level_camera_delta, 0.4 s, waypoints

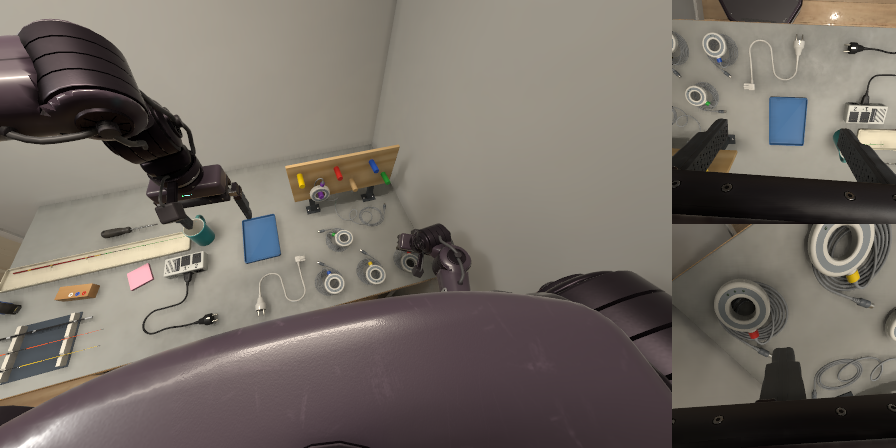R 245 721 317, -4 96 29, -98 -8 15, 0. L -244 396 243, 0 100 0, -98 0 -21, 110. Camera 1639, 0 87 50, 100 0 0

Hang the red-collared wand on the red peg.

R534523481475500497541 L500500500500500500500
